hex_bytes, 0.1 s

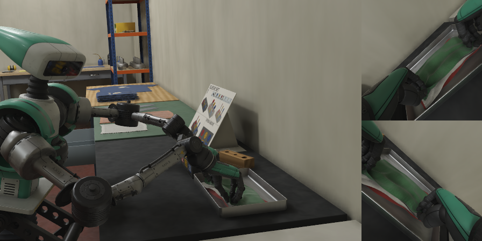R 127 493 1289, 13 99 4, 94 -13 31, 0, tips 14 40 123, 21 53 125, 3 52 125, -13 53 122, -28 55 110. L 79 491 1480, 6 100 1, -100 6 -7, 0, tips 20 -45 122, 21 -58 127, 4 -48 123, -13 -52 122, -29 -55 109. Base. Camera 526, -1 19 98, 100 5 0

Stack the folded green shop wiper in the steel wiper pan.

7FF8007F3800800800E087FF7B080280A85D7F780786180480083C8007FB82A7F87FC7F57E8800800800E037F185E8017FC7BB7FD8067948018007B78008087BB801800800800
